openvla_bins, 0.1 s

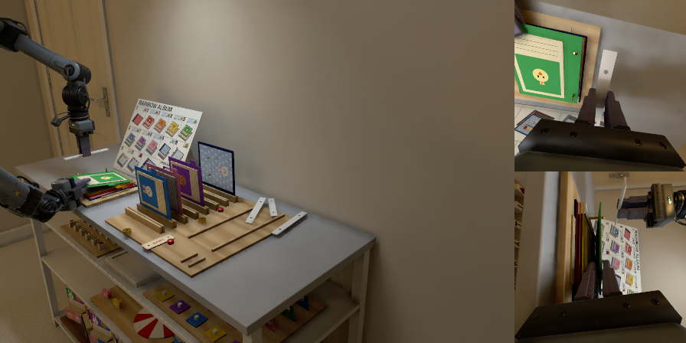R -570 42 1380, 26 -30 92, -15 -95 -27, 13. L -633 -70 1523, 2 94 34, -71 -23 66, 19. Base. Camera 555, -1 -94 -34

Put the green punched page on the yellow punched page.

126 129 126 128 128 128 36 128 128 128 128 128 128 39 128 128 128
